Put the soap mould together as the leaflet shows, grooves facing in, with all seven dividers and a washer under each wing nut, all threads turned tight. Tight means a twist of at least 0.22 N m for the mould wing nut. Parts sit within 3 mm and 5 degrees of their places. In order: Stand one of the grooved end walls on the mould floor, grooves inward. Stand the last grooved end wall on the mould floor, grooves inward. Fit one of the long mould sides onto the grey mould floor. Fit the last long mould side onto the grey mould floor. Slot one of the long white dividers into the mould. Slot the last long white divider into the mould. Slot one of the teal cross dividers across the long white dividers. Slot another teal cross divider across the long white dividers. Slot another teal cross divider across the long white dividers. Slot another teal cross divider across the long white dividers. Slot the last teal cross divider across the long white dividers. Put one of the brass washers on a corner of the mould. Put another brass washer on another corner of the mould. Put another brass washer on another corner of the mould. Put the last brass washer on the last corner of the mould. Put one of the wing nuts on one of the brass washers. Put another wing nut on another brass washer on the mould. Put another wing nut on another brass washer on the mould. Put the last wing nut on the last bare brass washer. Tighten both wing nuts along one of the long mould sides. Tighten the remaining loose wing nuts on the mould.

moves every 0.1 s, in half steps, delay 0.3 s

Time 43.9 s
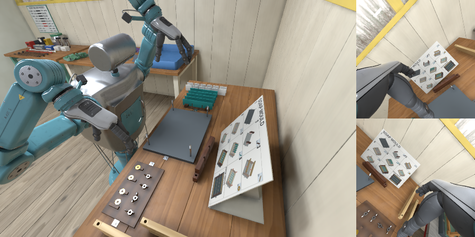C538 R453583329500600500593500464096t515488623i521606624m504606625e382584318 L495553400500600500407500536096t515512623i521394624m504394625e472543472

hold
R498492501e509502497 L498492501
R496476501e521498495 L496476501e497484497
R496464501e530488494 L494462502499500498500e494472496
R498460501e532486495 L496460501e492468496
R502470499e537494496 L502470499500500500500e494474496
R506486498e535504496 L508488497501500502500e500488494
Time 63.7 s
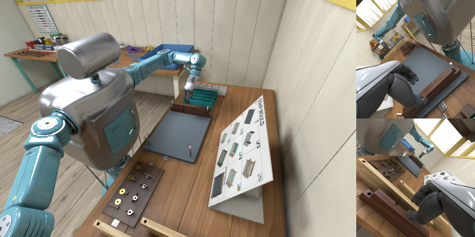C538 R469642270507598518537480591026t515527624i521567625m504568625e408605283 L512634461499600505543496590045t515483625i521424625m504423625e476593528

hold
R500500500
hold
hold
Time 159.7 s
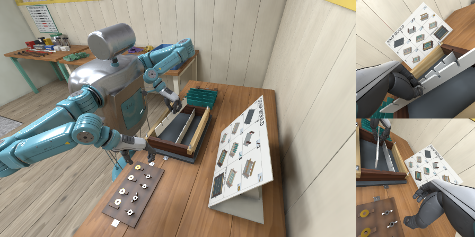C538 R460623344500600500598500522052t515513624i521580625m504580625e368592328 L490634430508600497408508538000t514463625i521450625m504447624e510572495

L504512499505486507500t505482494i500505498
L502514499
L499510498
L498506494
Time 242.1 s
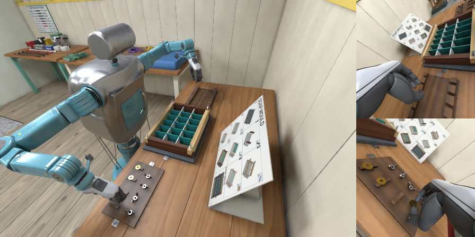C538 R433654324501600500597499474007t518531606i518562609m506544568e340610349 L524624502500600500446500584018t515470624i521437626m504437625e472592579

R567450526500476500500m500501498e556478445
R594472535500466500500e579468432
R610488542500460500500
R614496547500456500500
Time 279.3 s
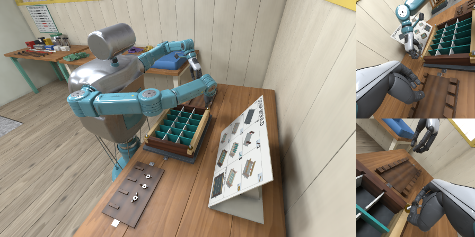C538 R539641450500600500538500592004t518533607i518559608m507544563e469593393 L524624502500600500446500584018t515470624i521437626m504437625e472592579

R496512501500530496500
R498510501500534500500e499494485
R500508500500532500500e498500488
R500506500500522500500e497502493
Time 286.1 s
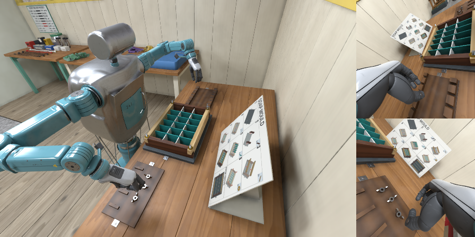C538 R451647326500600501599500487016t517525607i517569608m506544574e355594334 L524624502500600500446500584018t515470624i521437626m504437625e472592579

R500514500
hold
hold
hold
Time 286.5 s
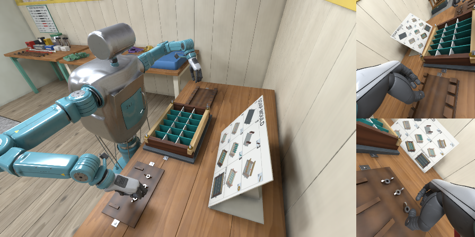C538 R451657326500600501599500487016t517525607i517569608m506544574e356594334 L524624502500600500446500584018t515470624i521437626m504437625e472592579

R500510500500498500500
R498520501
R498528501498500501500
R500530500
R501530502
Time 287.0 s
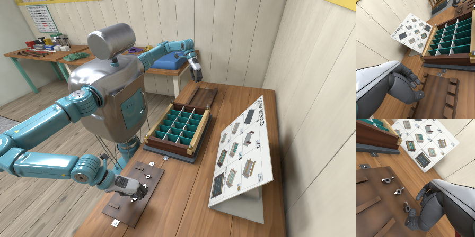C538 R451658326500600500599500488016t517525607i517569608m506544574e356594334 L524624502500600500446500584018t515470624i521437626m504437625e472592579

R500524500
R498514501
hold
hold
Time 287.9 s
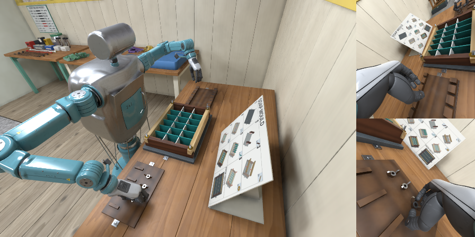C538 R450665327500600500599500487016t517525607i517569608m506544574e358594333 L524624502500600500446500584018t515470624i521437626m504437625e472592579

Ri501494500
Rt500502500i501494500
Rt500503500i500494500
Rt500500499i500499499
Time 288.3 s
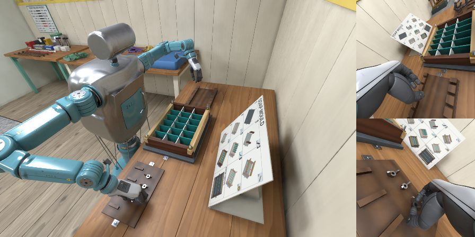C538 R450665327500600500599500487008t517530607i518562608m506544574e358594333 L524624502500600500446500584018t515470624i521437626m504437625e472592579

Rt500501499i500497498m500500499
Rt501504497i501495496m500500497
Rt501506497i501494497
Rm500500497
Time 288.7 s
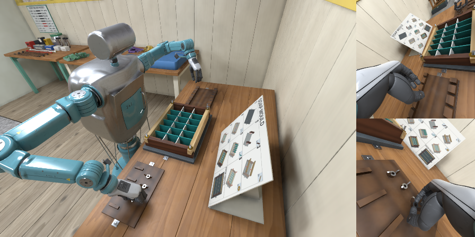C538 R450665327500600500599500487006t517531607i518559609m506544574e358594333 L524624502500600500446500584018t515470624i521437626m504437625e472592579

R502494499t500505498i501493497m500500497
R500482500m500500497
R500466500m500500497e491504505
R500450500m500500497e488506507
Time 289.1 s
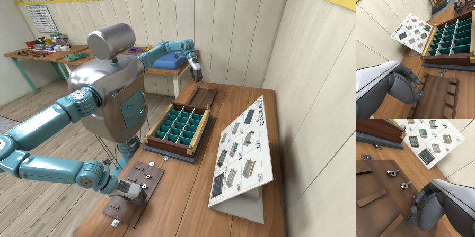C538 R450665327500600500599500487004t518532606i518559608m506544571e358594333 L524624502500600500446500584018t515470624i521437626m504437625e472592579

R502438499
R500432500m500500497
R505432507500496500500
R516430515500492500500m500500497
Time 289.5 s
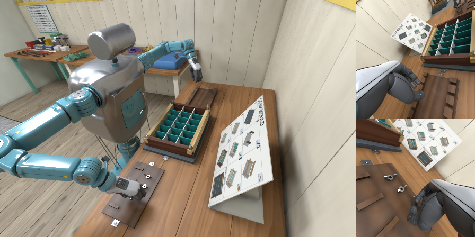C538 R451657326500600500599500487004t518533606i518559608m506544567e356595334 L524624502500600500446500584018t515470624i521437626m504437625e472592579

R537438531500482500500
R562458551501470502500
R578480571501460502500i502492496m500501499
R585494583500456500500
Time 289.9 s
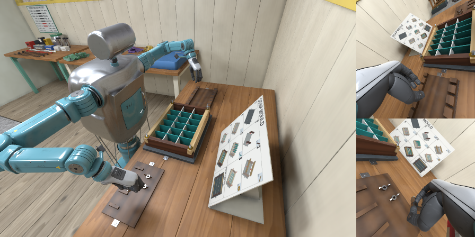C538 R453643329500600499600500491004t518533606i518559608m506544564e358594333 L524624502500600500446500584018t515470624i521437626m504437625e472592579

R576498595502454499500
R563500605502452499500
R546500611500452500500
R529500617500454500500e576492491
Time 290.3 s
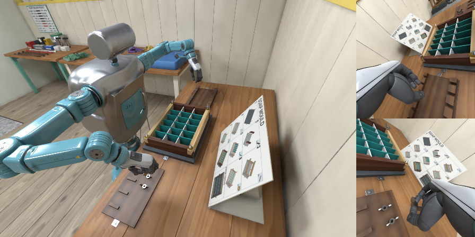C538 R470639346500600500597501524004t518533606i519559609m506545563e377593326 L524624502500600500446500584018t515470624i521437626m504437625e472592579

R517500620502454499500e576490497
R512500622502454499500e580492502
R510500622502456499500e588496507
R508500623502456499500e595496514
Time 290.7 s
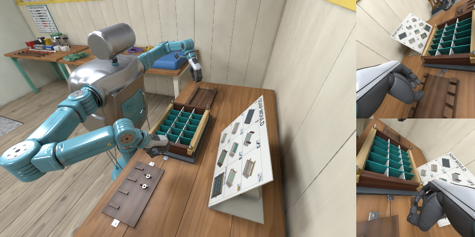C538 R477639367499600499586501551004t518533606i519559609m506545563e394592324 L524624502500600500446500584018t515470624i521437626m504437625e472592579

R510500622500456500500e605496523
R510498622500454500500e608496532
R510500622502454499500e610498542
R510500622502456499500
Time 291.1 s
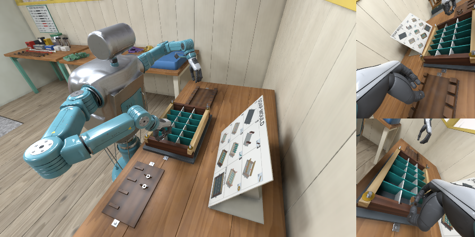C538 R479639392500600500565500576004t518533606i519559609m506545563e414591326 L524624502500600500446500584018t515470624i521437626m504437625e472592579

R510500622502456499500
R510498622502456499500
R509500621502454499500e599504587
R509500621500454500500
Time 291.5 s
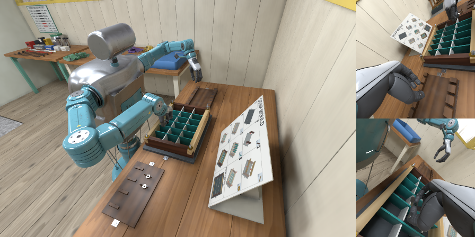C538 R481639418500600499537501593004t518533606i519559609m506545563e437591337 L524624502500600500446500584018t515470624i521437626m504437625e472592579

R510500622500456500500
R510500622502456499500
R509500616502458499500e561512616
R508500606502462499500e547508613
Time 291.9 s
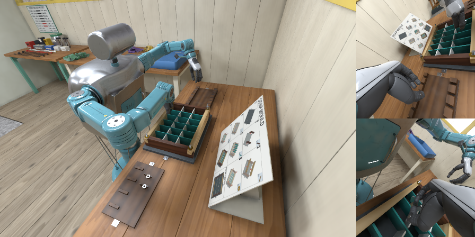C538 R483639443499600499505501600004t518533606i519559609m506545563e457592357 L524624502500600500446500584018t515470624i521437626m504437625e472592579

R506504585501470497500
R504512556501478497500
R502514529
R500508511500496500500
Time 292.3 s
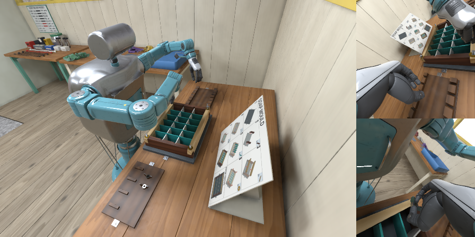C538 R485639466499600500476500597004t518533606i519559609m506545563e467594380 L524624502500600500446500584018t515470624i521437626m504437625e472592579

hold
hold
hold
hold
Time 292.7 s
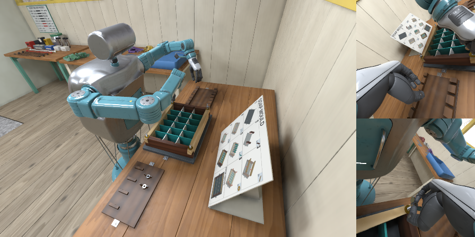C538 R485641472500600500469500595004t518533606i519559609m506545563e468596385 L524624502500600500446500584018t515470624i521437626m504437625e472592579

R502504499510500498500
R503510501516500498500
R502512499513512500500
R502508499506524500500
R500506500503532501500
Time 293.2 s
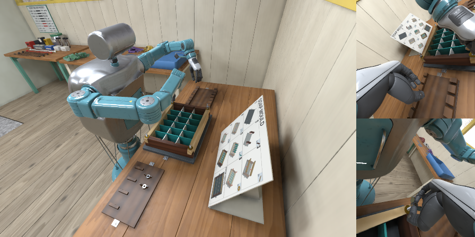C538 R485641472500600504469496595004t518533606i519559609m506545563e468599382 L524624502500600500446500584018t515470624i521437626m504437625e472592579

R500506500501532502500e495480481
R500506500500520500500
hold
hold
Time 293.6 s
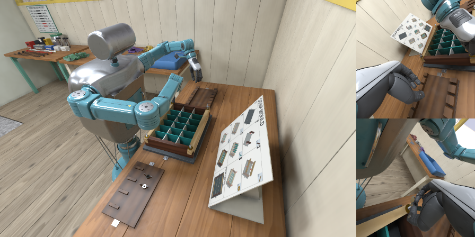C538 R486643472501600508486492599004t518533606i519559609m506545563e466598378 L524624502500600500446500584018t515470624i521437626m504437625e472592579

hold
hold
R500508500496510501500
R500516500494520502500
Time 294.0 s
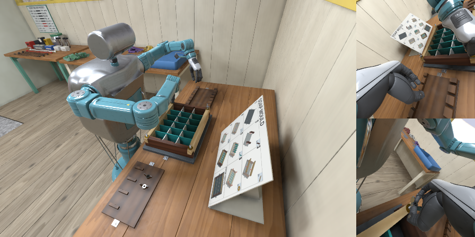C538 R486643472502600508491492599004t518533606i519559609m506545563e466597377 L524624502500600500446500584018t515470624i521437626m504437625e472592579

R500514500494530502500
R499508498494540502500
R499504498497554503500
R499504498499564503500
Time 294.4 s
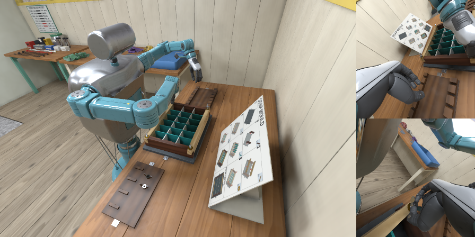C538 R486646472502600504508496600004t518533607i519559609m506545563e466595377 L524624502500600500446500584018t515470624i521437626m504437625e472592579

R499504498499568503500
R497504499496568501500
R497504499496570501500e509510524
R497504499499568503500e511544528
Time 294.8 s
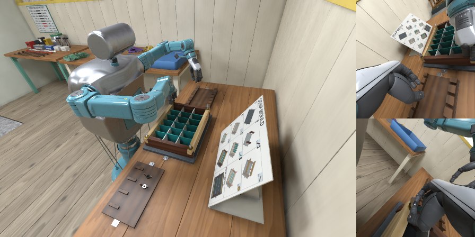C538 R486646472501600503544497590004t517533607i519559608m506545563e466588377 L524624502500600500446500584018t515470624i521437626m504437625e472592579

R499504498499560503500e509554529
R499504498499548503500
R499504498498528501500
hold
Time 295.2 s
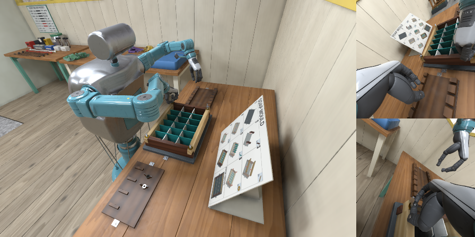C538 R486646471500600501580499560004t517532607i519559608m506545563e468593382 L525624502500600500446500584018t515470624i521437626m504437625e472592579

R497504499498502501500
hold
hold
R500502500t501503498i501494497
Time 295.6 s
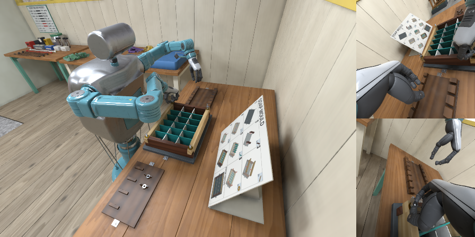C538 R486646471501600501587499550004t517533607i519559608m506545563e468595384 L524624502500600500446500584018t515470624i521437626m504437625e472592579

Rt500501499i500498499
Rt500499500i500501500
Rt500498500
R500500500t500497500i500502500
Rt500497501i500503500
Rt499494501i499508500m500500502
Ri498508499m500499506
Rt500497499
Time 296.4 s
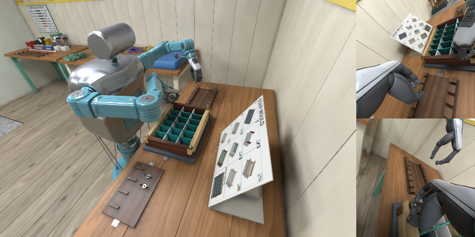C538 R486646471500600500587500550008t517530607i519561608m506545563e468595385 L524624502500600500446500584018t515470624i521437626m504437625e472592579

Rm500500506
R500494500m500500506
R499478498m500500505
R498458490
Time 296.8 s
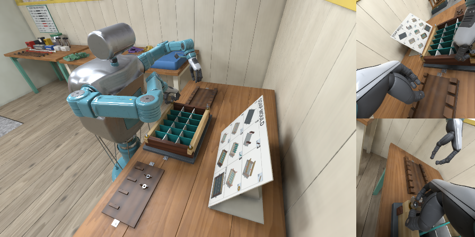C538 R486646471500600500587500550016t517525607i517569607m506544569e468594385 L524624502500600500446500584018t515470624i521437626m504437625e472592579

R499442464i500499500
R499440434m500500501
R499460402500498500500
R499486383
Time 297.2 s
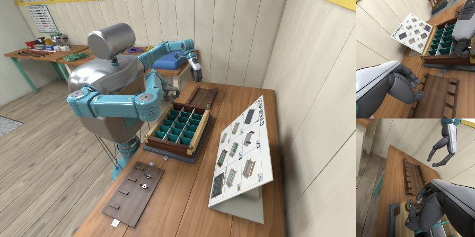C538 R486637466500600500587499550016t517525606i517569607m506544574e467591382 L524624502500600500446500584018t515470624i521437626m504437625e472592579

R497498373498498501500
R496502371498496501500e423506380
R496500371e408504385
R496500371501498502500e397506396
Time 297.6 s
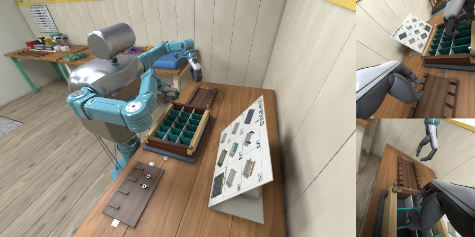C538 R485633445501600500586499551016t517525606i517568607m506544574e458590359 L524624502500600500446500584018t515470624i521437626m504437625e472592579

R496500371501498502500e389508409
R498502370498498501500e385508421
R498500370498498501500
R497500373498498501500
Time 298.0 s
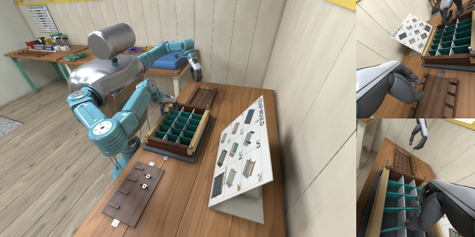C538 R484633419500600501585499553016t517525606i517568607m506544574e437591337 L524624502500600500446500584018t515470624i521437626m504437625e472592579

R497502373500496500500
R496502371
R488500372498498501500
R475500377498498501500
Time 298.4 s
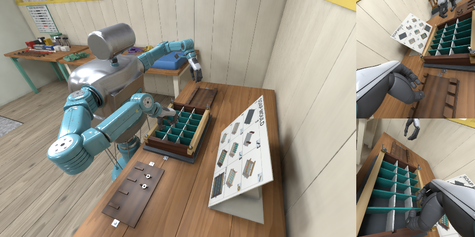C538 R484633392501600501584499554016t517525606i517568607m506544574e414593326 L524624502500600500446500584018t515470624i521437626m504437625e472592579

R451500386498496501500
R430502398
R412508413500496500500
R414522430
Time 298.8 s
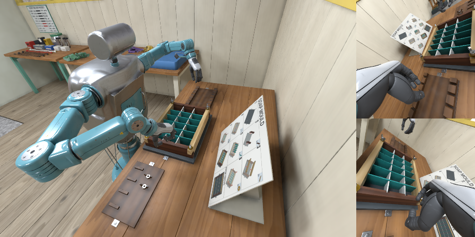C538 R478634367501600501583499556016t517525606i517568607m506544574e394594324 L524624502500600500446500584018t515470624i521437626m504437625e472592579

R436548454
R465570475
R486580490
R497578497
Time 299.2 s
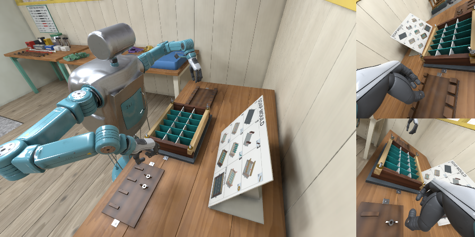C538 R462638352501600501582498557016t517525606i517568607m506544574e373593327 L524624502500600500446500584018t515470624i521437626m504437625e472592579

R500566500
R500548500
R500524500
hold
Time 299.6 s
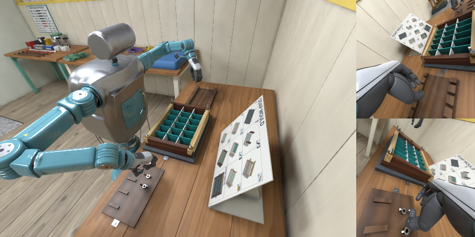C538 R460654351500600501582499557016t517525606i517568607m506544574e372595327 L524624502500600500446500584018t515470624i521437626m504437625e472592579

hold
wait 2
R500510500498500501500
R502520499
R502528499
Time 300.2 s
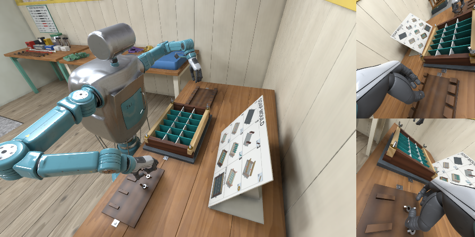C538 R460657351501600501582499557016t517525606i517568607m506544574e372595327 L524624502500600500446500584018t515470624i521437626m504437625e472592579

R501530497
R499528498
R498524501
R500514500498500501500
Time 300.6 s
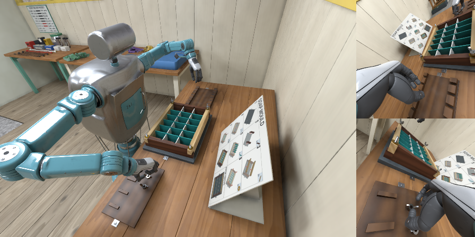C538 R461662350500600500582500557016t517525606i517568607m506544574e374596327 L524624502500600500446500584018t515470624i521437626m504437625e472592579

R500506500
hold
hold
hold
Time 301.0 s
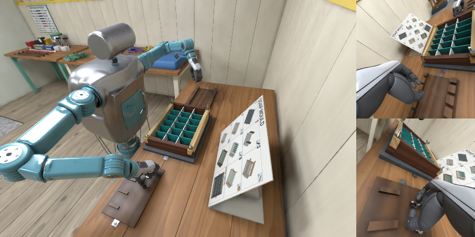C538 R461665350500600499582501557016t517525606i517568607m506544574e374597326 L524624502500600500446500584018t515470624i521437626m504437625e472592579

hold
Rt500503500i500497500
Rt500505500i500495500
hold
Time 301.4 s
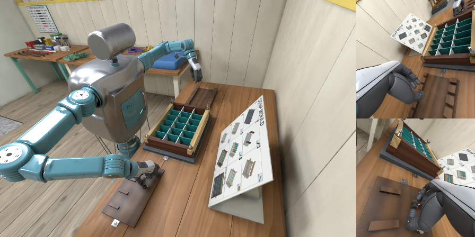C538 R460665350500600499582501557016t517525606i517568607m506544574e374597326 L524624502500600500446500584018t515470624i521437626m504437625e472592579

Ri500495500
Rt500502500i500495500
Rt500502500
Rt500502500i500495500
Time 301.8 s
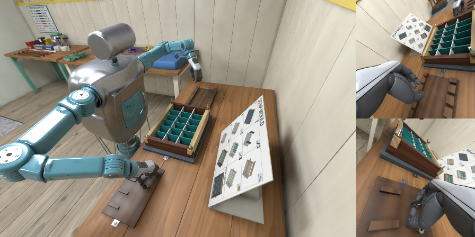C538 R460665350500600499582501557009t517530606i518563608m506544574e374597326 L524624502500600500446500584018t515470624i521437626m504437625e472592579

Rt500501500i500497500
Rt500500499i500498499
Rt501503498i501497498m500500497
R500498500t501505497i501495497
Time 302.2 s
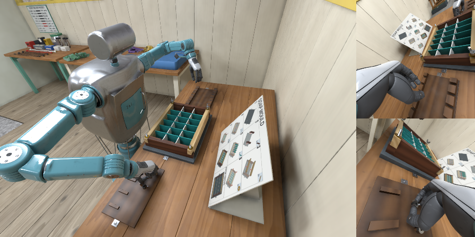C538 R460665350500600499582501557006t517531607i518559608m506544574e374597326 L524624502500600500446500584018t515470624i521437626m504437625e472592579

R500488500m500500497
R500472500t500506498i501494498m500500497
R500456500m500500497
R501442502t500505498m500500497
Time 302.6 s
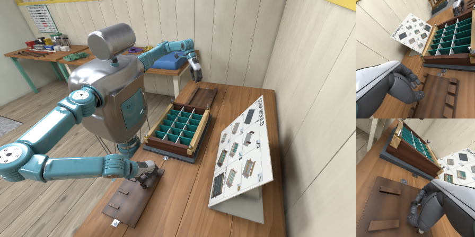C538 R460664350500600499582501557004t518533606i518559607m506544571e374597326 L524624502500600500446500584018t515470624i521437626m504437625e472592579

R500434500i501494497m500500497
R503432501
R514430508m500500497
R532432516
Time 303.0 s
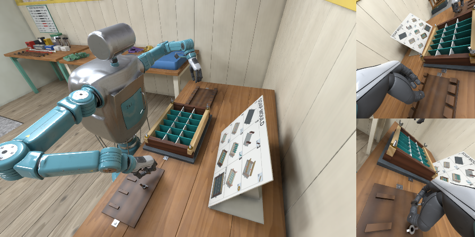C538 R460651350500600499582501557003t518533606i518559608m506544567e372595327 L524624502500600500446500584018t515470624i521437626m504437625e472592579

R561450531501498502500m500500497e570500482
R585472543500496500500
R603486551500496500500
R607498556m500501499
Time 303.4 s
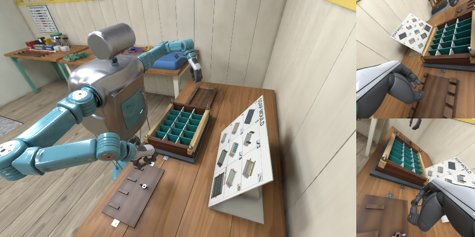C538 R467640354500600499582501558003t518533606i518559608m506544565e379594325 L524624502500600500446500584018t515470624i521437626m504437625e472592579

R609500557502498499500
R607502556501496497500
R601502552e610500525
R590504545499498498500
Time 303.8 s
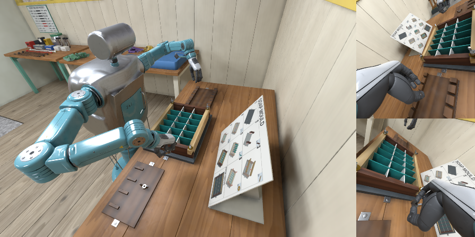C538 R488639365499600500580501559004t518533606i518559608m506544563e404596324 L524624502500600500446500584018t515470624i521437626m504437625e472592579

R564508534
R537514520
R515512507
hold
